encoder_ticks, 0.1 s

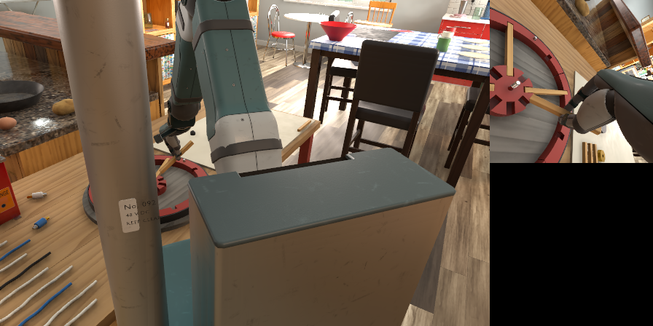R joints 0 29 116 -6 -19, 617 8 107, 10 -20 -98, 96 27 4, 0, tips 15 36 124, 16 57 125, 7 44 64. Torso joints 635. Base. Camera -325 177 617, 80 -34 -49, -36 -93 5
2043,2379,3366,1982,1832,0,15,36,124,16,57,125,7,44,64,635,0,0,2048

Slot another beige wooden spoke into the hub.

2034,2396,3368,1968,1832,0,17,52,119,19,41,120,7,44,64,635,0,0,2048
